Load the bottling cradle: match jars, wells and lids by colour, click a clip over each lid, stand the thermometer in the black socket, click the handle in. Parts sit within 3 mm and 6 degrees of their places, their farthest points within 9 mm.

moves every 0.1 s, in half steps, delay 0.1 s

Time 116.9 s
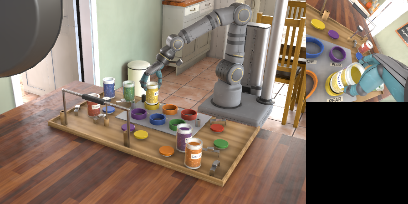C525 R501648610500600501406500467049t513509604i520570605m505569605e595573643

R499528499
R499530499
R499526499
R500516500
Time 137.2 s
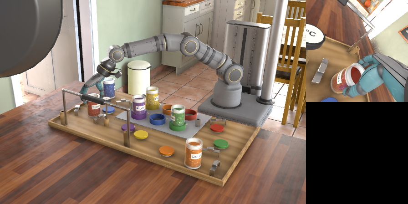C525 R439655591500600500406500467058t513505605i520575606m505575605e538602623

Rt500503500i500496500m500495500
Ri500497500m500495500
Rt500498500i500496500m500501500
Rm500501500
Ri500496500
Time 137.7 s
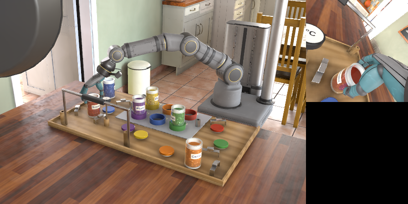C525 R439655591500600500406500467053t513506605i520572606m505571605e538602623

Rt500508500i500498500m500495500
Rt501518498i499493499m500490498
Rt502526496i499489499m500487497
R500496500
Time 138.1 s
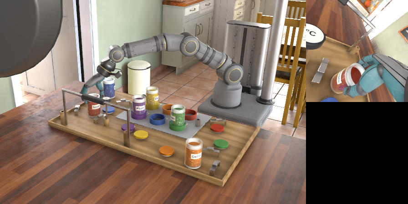C525 R439655591500600500406500467051t513507605i520570606m505570605e538602623

R503476500500496500500t501526495i499486498m500487497
R507452499500490500500
R524418500500480500500
R545394499500470500500
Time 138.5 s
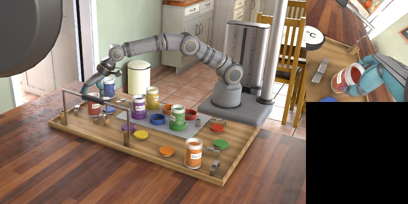C525 R440653591500600500406500465049t513508605i520570605m506569605e539602624

R574390497500464500500
R596400495500460500500
R616420493500458500500
R630438494500458500500
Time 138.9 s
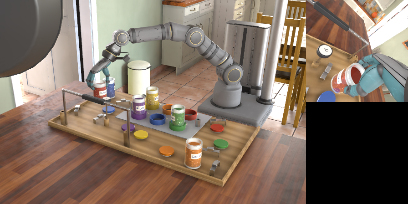C525 R447639591500600500412500452049t513508604i520569605m506569605e545593628

R639454494499458499500
R642466494500458497500
R643476493500458497500
R643484493501458499500
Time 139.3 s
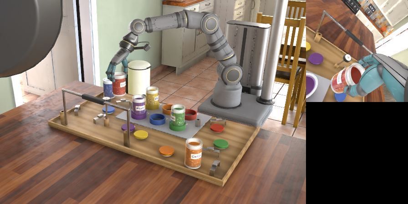C525 R470628590499600500428499431049t512508604i520569605m506569605e561580634

R645490492501458499500
R646496493501458499500
R645500494500458497500
R645504494500458497500
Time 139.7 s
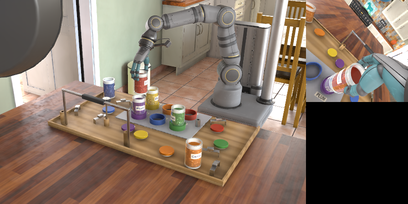C525 R492627588499600500445500416049t512508604i520569605m506569605e579574636

R643510493499458499500
R643518493499458499500
R639530494499458499500
R633542494500458497500e586512508
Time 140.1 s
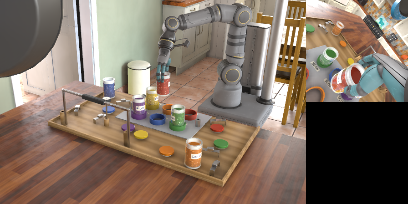C525 R515628587499600500466500406049t512508604i520569605m506569605e596573637

R621562495500458497500e568512508
R602578496500460497500e545510507
R572582496500466497500
R543572499501476499500t503525496
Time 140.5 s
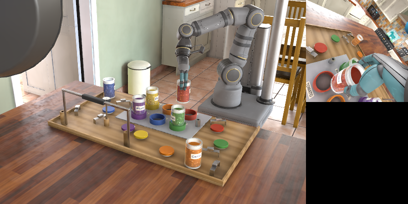C525 R535637587499600500488500401049t512508604i520569605m506569605e608575638

R518548499
hold
R501508499
hold
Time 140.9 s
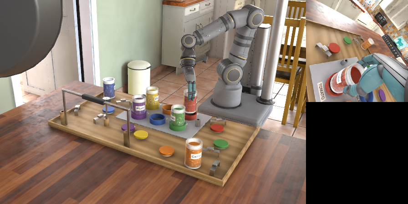C525 R541646587500600500498500400049t514508605i520569605m506569605e608575639

hold
hold
R496500498
R494502497t500526496
R494506497
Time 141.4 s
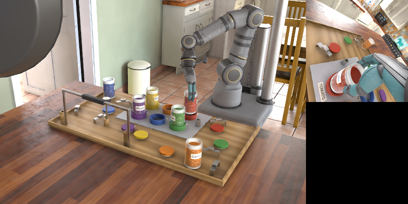C525 R541647586500600500498500400049t514508605i520569605m506569605e607575639

R496512498
R497520500
R497528500
R499528499
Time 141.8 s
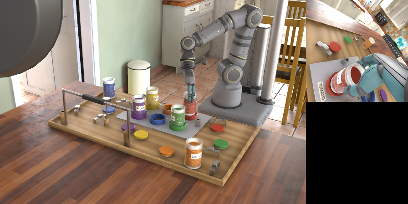C525 R540649586500600500499500400049t513507605i520569605m506569605e606574639

R500526500
R500516500
hold
hold
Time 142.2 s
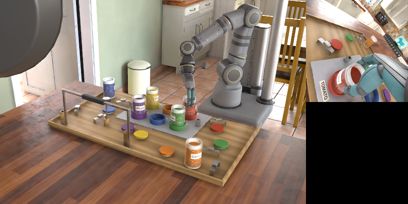C525 R540653586500600500498500400049t513507605i520569605m506569605e604574639

hold
Rt501513499i500494500m500493499
Rt500501500i500500501m500500501
Rt500499500i500501500m500501500
Rt500499500i500501500m500502500
Rt500499500i500502500
R499496499t500498500i500503500m500503500
R499476499t500493500i500508500m500508500
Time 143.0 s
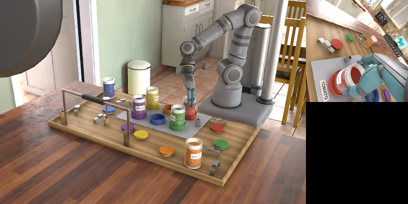C525 R540653586500600500498500400055t512504605i520572606m506571605e604574639

R496450496
R482422481t500496500
R466410460500504500500
R446424430500506500500t500501500
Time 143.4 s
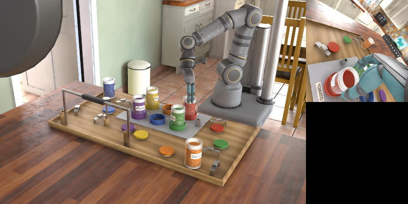C525 R540647585500600500498500400068t512498605i520579606m506579605e606574639

R433450404500508500500
R428478384499508499500
R432496370497508500500
R440506362497508500500
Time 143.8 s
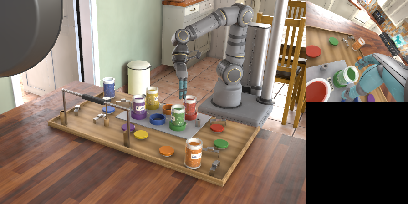C525 R529637570500600501494501400067t512499605i520579606m506579605e595573637

R452508357499508501500
R468510353499508501500
R483510349499508501500
R500510350499508501500
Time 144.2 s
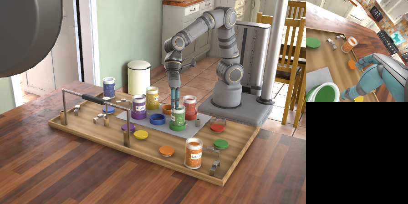C525 R522638548500600501490501400067t512499605i520579606m506579605e576575630

R514510351499508501500
R530510353499508501500
R543510355499508501500
R554512361499508501500
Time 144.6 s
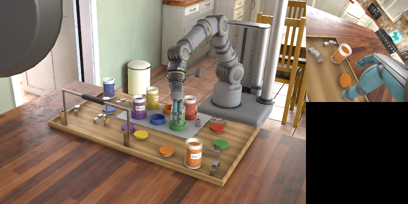C525 R524640525501600501486501401067t512499605i520579606m506579605e566581619

R560516371
R558524395499506501500
R547528424
R530524456
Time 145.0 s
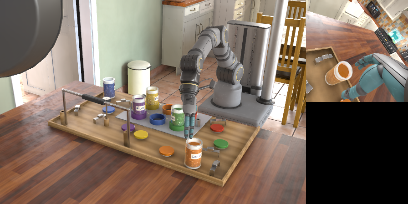C525 R533642505500600501482501402067t512499605i520579606m506579605e565589604

hold
hold
hold
hold
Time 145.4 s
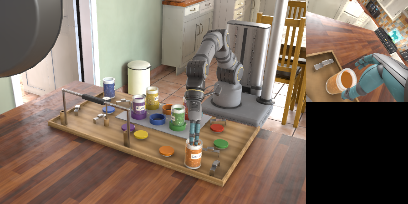C525 R536645501500600501482501402067t512499605i520579606m506579605e566592600

R499522501
R497542503t500502500i500499500m500498500
R497558503t500503500
R499554501t501511501i499495501m500494500
R499538501t500501500i500501500m500499500
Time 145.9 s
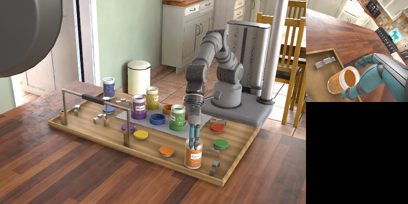C525 R536650501500600500482500402065t513501605i520578606m506578605e565592600

Rt500509500i500496500m500495500
Rt500496499i500502499m500502500
Rt500500499i500501500m500498500
Rt500509499i500497500m500493499
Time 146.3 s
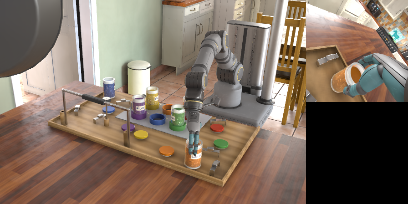C525 R536655501500600500482500402055t513507605i520576606m506574605e565593599

Rt501520498i499490500m499488498
Rt501524497i499488500m499487498
R500494500m500487498
R498474504500502500500t501524495i499488499m500484497
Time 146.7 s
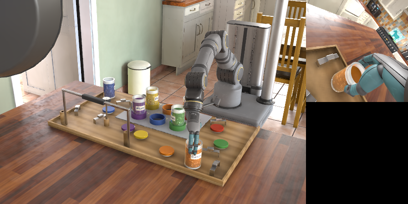C525 R536655501500600501482500402050t513510604i520573606m505572605e565593599

R498448513500504500500
R494416535499506501500
R490396563497510500500
R486396594499512499500
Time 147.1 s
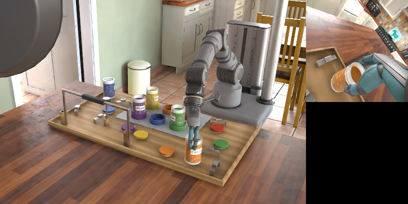C525 R536649503500600500480500402049t513510605i520572606m505571605e566591601

R483408617500512500500
R479428634501512499500
R477442641501512499500
R477454646501514499500
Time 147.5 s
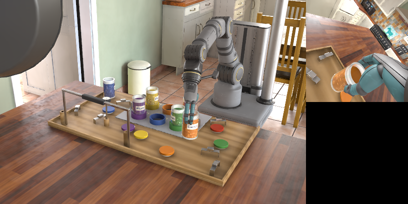C525 R533634519500600500474500403049t513510604i520572606m505570605e572580615

R477462649501514499500
R477470652501514501500
R477476652500514500500
R477482652501512499500
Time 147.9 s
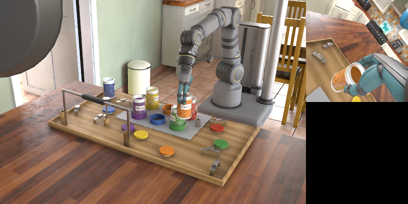C525 R530628539500600500468500405049t513510604i520572606m505570605e583574630

R475488653501512499500
R475496653501512499500
R474506652501514499500
R477524649501514499500t500525495
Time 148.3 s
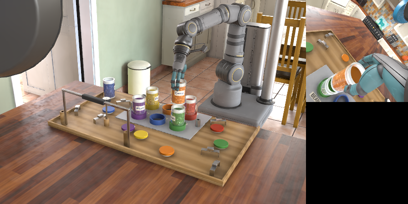C525 R526626563500600500461500408049t513510604i520572606m505570605e595573640

R476542642501514499500e546508520
R481570624501512499500
R483592603501512499500
R489596567501510501500
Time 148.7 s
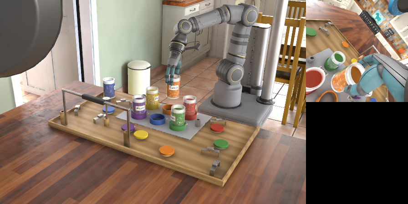C525 R522631589500600500453500412049t513510604i520572606m505570605e603574644

R493584539501508501500
R496556517
hold
hold
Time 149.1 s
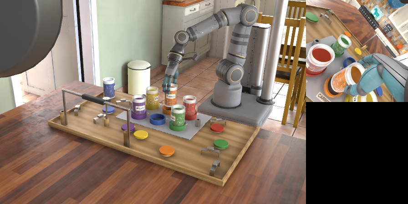C525 R521645598500600500449500414049t512510604i520572606m505570605e603574645

hold
R500498500
hold
R500500500
R499500501
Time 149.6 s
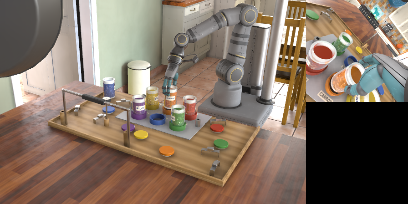C525 R521647598500600500449500414049t512510604i520572606m505570605e602574645

R499504501
R499510501
R499518501
R499526499
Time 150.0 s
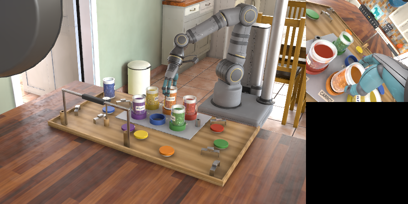C525 R521648599500600500449500414049t512510604i520572606m505570605e602574644

R499528499
R499528499
R500522500
hold
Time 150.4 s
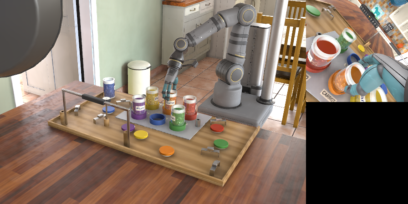C525 R521652599500600500449500414049t512510604i520572606m505570605e600574644

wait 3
Rt500513499i500495500m500492499
Rt501500500i500500501m500499500
R497500500t500499500i500501500m500501500
Rt500499500i500501500m500502500
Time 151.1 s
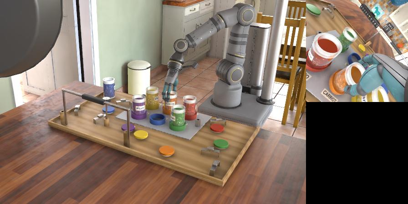C525 R521653599500600500449500414051t512509605i520573606m505571605e599574644

Rt500499500i500502500m500502500
R499496499t500498500i500503500m500503500
R499476499t500490500i500508500m500508500
R494452503500502500500t500491500m500506500
R467436517500514500500t500494500i500503500
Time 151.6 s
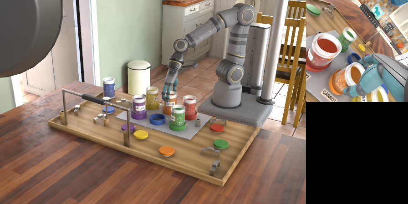C525 R521653599500600500449500414060t513504605i520578606m505576605e600574644

R433434537500528500500t500499500i500499500
R403448554500542500500
R387462566500548500500i500499499
R380476570500552500500
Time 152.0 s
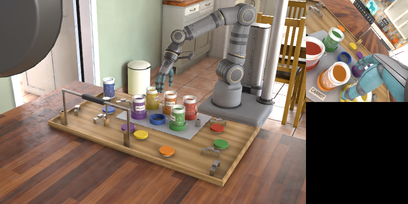C525 R515644602500600500442500419069t513498605i520580606m505580605e599573643

R377484570500552500500
R375490571500552500500
R375492571500552500500
R375496571501552501500
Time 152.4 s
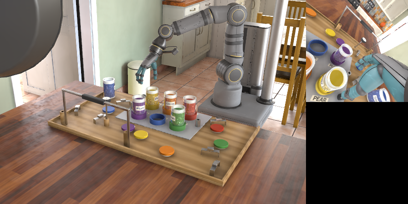C525 R497640613500600500422500438068t512499605i520580605m505580605e588573640

R375498571501554501500
R375500571501554501500
R375504571501552501500
R375510571501552501500
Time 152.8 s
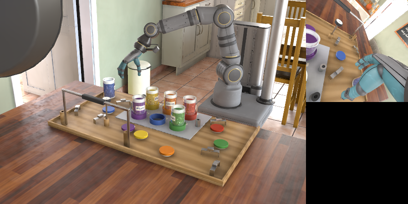C525 R474639626501600500406501466068t512499605i520580605m505580605e574575637

R381518569501550501500
R402528555501542501500
R428534540500532503500
R458528522
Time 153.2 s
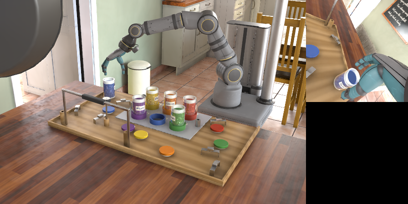C525 R458641636501600500401501490068t512499605i520580605m505580605e558582634

R480516511
R493506504501504501500
hold
hold
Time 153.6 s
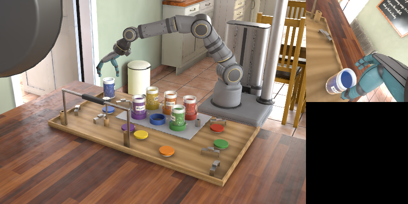C525 R450645640500600500400500501068t512499605i520580605m505580605e553585633

hold
R500522497
R500544497t500502500i500497500m500497500
R500558497m500499500
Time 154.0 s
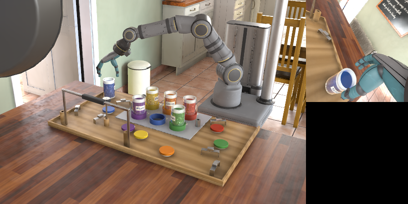C525 R450645640500600500400500501068t512499605i520580605m505580605e553585633

R501556499t500510501i500493501m500495500
R501538499t500501500i500499500m501500500
R501522499t500508500i500496500m500495499
Rt500498499i500502500m500501500
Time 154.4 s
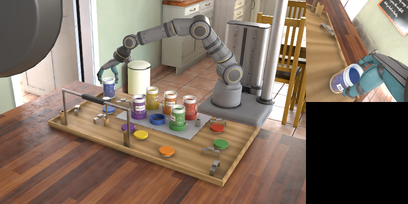C525 R450654640500600500400500501058t513504605i520574606m505576605e552586633

Ri500498500m500498500
Rt500502499i500495500m500495500
Rt500504500i500495500m500495500
Rt500505500i500499500m500495500
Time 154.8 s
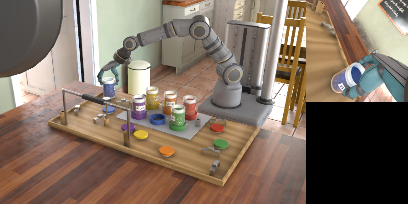C525 R451655640500600500400500501056t513504604i520573605m505574605e552586633

Rt500501500i500501500m500495500
Rt500509500i500495500m500496500
Rt501519498i499490499m500492498
Rt502527496i499487499m500489498
R499494499
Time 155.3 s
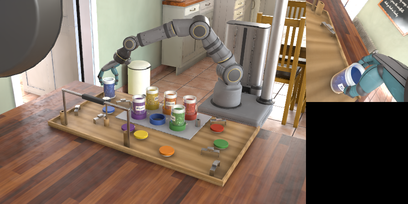C525 R451655640500600500400500501049t513508604i520570605m505570605e552586633

R502476496500498500500t502527495i499487498m500487497
R507454490500496500500t502526495
R522426474500490500500
R540408455500486500500
R558404433500482500500
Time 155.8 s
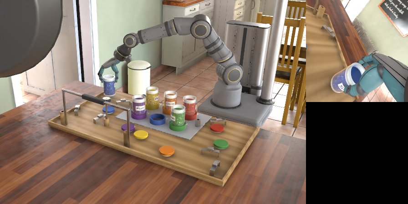C525 R451651639500600500400500500049t513509605i520570605m505570605e554585633

R571412418500482500500
R580424407500480500500
R585436403500480500500
R588444400500480500500
